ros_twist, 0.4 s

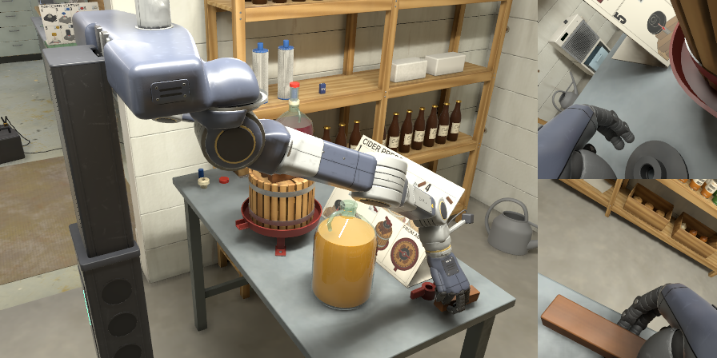R 622 -280 795, 15 20 -97, -7 -98 -21, 25, tips 15 27 124, 24 67 126, 6 67 125, -10 40 58, -21 39 53. L 526 428 815, -3 2 -100, -88 48 4, 56, tips 15 -11 124, 24 -82 125, 7 -83 126, -10 -40 66, -22 -39 60. Base. Camera -205 -901 1604, 41 79 -46, 89 -46 0

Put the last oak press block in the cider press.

right_twist: {linear: {x: -0.037, y: 0.034, z: 0.231}, angular: {x: 0.00, y: 0.00, z: 0.00}}
right_gripper: {position: 0.011}
right_thumb: {thumb_x: 0.000, thumb_y: 0.000, thumb_z: 0.000}
right_index: {index_x: 0.000, index_y: 0.000, index_z: 0.000}
right_middle: {middle_x: 0.000, middle_y: 0.000, middle_z: 0.000}
right_ring: {ring_x: -0.002, ring_y: 0.004, ring_z: -0.004}
right_little: {little_x: 0.000, little_y: 0.000, little_z: 0.000}
left_twist: {linear: {x: 0.000, y: 0.000, z: 0.000}, angular: {x: 0.00, y: 0.00, z: 0.00}}
left_gripper: {position: 0.056}
left_thumb: {thumb_x: 0.000, thumb_y: 0.000, thumb_z: 0.000}
left_index: {index_x: 0.000, index_y: 0.000, index_z: 0.000}
left_middle: {middle_x: 0.000, middle_y: 0.000, middle_z: 0.000}
left_ring: {ring_x: 0.000, ring_y: 0.000, ring_z: 0.000}
left_little: {little_x: 0.000, little_y: 0.000, little_z: 0.000}
cmd_vel: {linear: {x: 0.000, y: 0.000}, angular: {z: 0.000}}
